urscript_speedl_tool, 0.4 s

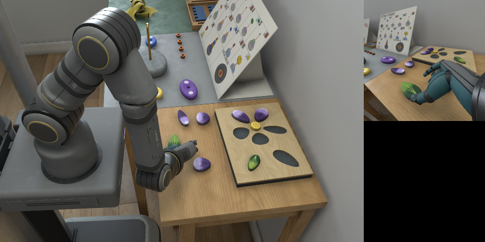R -10 728 582, -23 67 70, 95 0 31, 36, tips 12 6 104, 13 72 105, 6 36 62. Base. Camera 778, 0 73 68, 100 0 0

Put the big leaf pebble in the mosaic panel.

speedl(in_tool([0.002, -0.002, 0.020, 0.00, 0.00, 0.00]), a=5)
rq_move(142)
set_thumb([0.000, 0.000, 0.000])
set_index([0.000, 0.000, 0.000])
set_middle([0.000, 0.000, 0.000])
set_base([0.000, 0.000, 0.000])
